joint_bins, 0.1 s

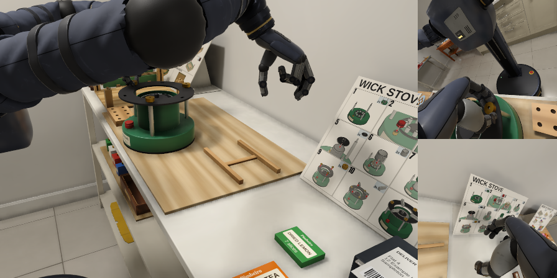R joints 117 50 -106 93 71 -87 80, 610 -330 261, 0 1 -100, 77 -64 0, 56, tips 15 11 124, 24 82 125, 6 82 126, -10 40 66, -21 39 60. L joints 98 41 -94 89 134 -98 -97, 452 168 184, -2 0 -100, 85 53 -2, 19, tips 16 -29 124, 24 -62 126, 6 -63 125, -10 -43 56, -22 -42 51. Torso joints 630. Base. Camera 103 -832 479, 49 76 -43, 85 -53 2

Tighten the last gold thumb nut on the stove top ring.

128 128 128 129 128 128 128 148 128 128 128 128 128 128 128 128 128 128 128 128 128 128 128 130 140 126 139 128 149 154 60 128 129 128 128 127 128 128 127 128 128 128 128 128 128 128 128 128 128 128
